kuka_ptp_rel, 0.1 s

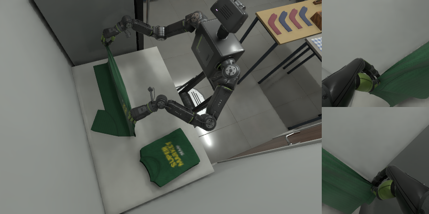R joints 40 28 0 85 28 -66 -2, 659 -370 246, 38 0 -93, 93 0 38, 2, tips 16 40 123, 21 57 125, 5 57 127, -12 49 122, -27 51 109. L joints 60 41 -54 95 26 -62 48, 656 221 249, 38 0 -92, -92 0 -38, 1, tips 16 -39 124, 23 -55 126, 2 -55 126, -13 -48 122, -28 -49 110. Torso joints 476. Base. Camera 698 572 1261, -21 -33 -92, -93 36 8

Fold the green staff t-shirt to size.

R: PTP_REL {A1 -1.74, A2 0.20, A3 0.62, A4 1.59, A5 0.17, A6 0.32, A7 0.25}
R: GRIP(0.0)
L: PTP_REL {A1 -1.18, A2 0.79, A3 0.10, A4 1.67, A5 -0.96, A6 -0.08, A7 0.92}
L: GRIP(0.0)
